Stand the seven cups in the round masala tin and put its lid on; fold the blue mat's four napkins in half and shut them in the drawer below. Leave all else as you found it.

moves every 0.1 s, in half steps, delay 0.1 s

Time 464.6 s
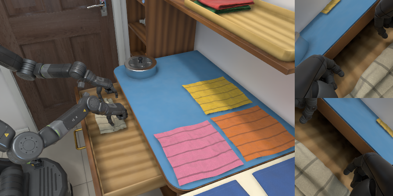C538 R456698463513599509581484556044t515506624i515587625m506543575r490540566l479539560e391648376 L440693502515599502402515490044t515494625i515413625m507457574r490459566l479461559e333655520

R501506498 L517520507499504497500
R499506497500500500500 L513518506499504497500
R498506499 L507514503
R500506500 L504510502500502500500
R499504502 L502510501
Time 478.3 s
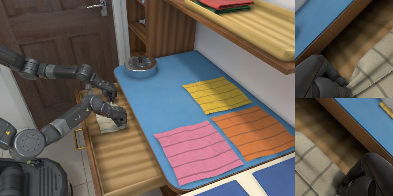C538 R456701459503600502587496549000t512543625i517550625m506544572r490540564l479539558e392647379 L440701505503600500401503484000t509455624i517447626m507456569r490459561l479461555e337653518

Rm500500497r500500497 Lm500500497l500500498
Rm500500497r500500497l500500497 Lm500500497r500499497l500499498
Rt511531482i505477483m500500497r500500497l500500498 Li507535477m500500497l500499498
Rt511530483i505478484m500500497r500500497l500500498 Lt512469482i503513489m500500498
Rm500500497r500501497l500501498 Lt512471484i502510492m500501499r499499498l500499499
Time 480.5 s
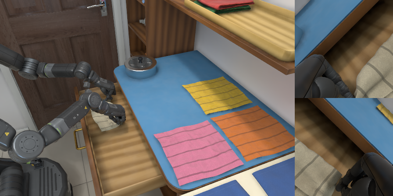C538 R454697458503600502587496549000t509547621i520545624m506544573r490540564l479539558e392646377 L438697505503600500401503484000t507443620i521473614m506450567r490457556l478458551e336653519

Rm500500498l500500498
Rt503498500i501503501m500500497r500500498
R498496499t503495501i501506502
R499494497t501479504i499520505m500500501r500500501l500500501
R497492497t499459504i500539505m500500503r500500502l500500502
R496490494t502456501i499540502m500500504
R494490493i498531498r500500502 L498496499
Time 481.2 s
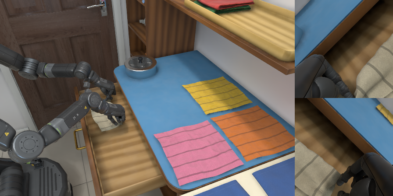C538 R454696458503600502587496549023t509520625i520573629m506544573r490540565l479539558e392646376 L438697505503600500401503484000t507443620i521473614m506450567r490457556l478458551e336653519

R496490494t504486498i497516497l500500501
R495492496t502496500i496506498
R493494497501500498500
R492496499t501500501
R491496501502500496500
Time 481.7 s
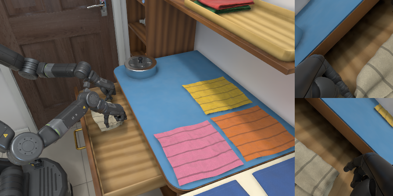C538 R453695457504600502587496549056t513498624i516595626m506544575r490540566l478539560e392646374 L438697505503600500401503484000t507443620i521473614m506450567r490457556l478458551e336653519

R491498501502500494500
R490500502504500495500
R490500502504500495500t501501500i499499499
R490500502502500494500
R490500502502500494500
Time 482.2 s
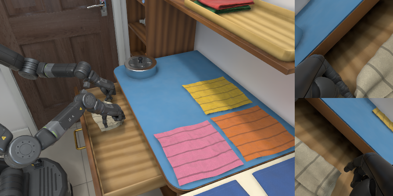C538 R451695457508600505587491549055t514499624i515594626m506544575r490540566l478539560e389648372 L438697505503600500401503484000t507443620i521473614m506450567r490457556l478458551e336653519

R490500502502500494500i500501500
R491502501502500494500
R490500502502500494500
R490500502504500495500
R488500502504500495500
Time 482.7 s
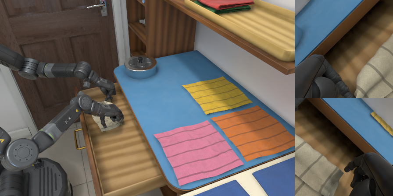C538 R449696458513599507586485549055t515500624i515595625m506544575r490540566l478539560e387651371 L438697505503600500401503484000t507443620i521473614m506450567r490457556l478458551e336653519

R488500502502500494500
R490500502502500494500
R492502503502500496500
R493504501502500496500
R496506500
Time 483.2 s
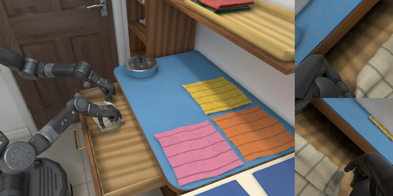C538 R447697459517598509585480548055t515500624i515595625m506544575r490540566l478539560e384652370 L438697505503600500401503484000t507443620i521473614m506450567r490457556l478458551e336653519

R498506499
R498508499
R498508499
R498508499
R498504499
